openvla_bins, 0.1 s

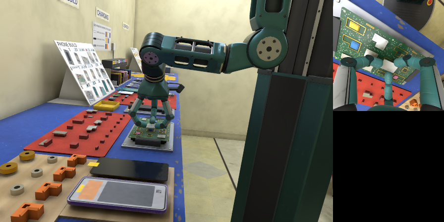R -47 49 703, -8 96 25, -5 25 -97, 29, tips 0 -22 135, 19 11 137, -21 12 136. Base. Camera 262, 9 -96 -25

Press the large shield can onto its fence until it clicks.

128 129 129 128 128 128 24 128 128 128 128 128 128 128 128 128 128 128 128
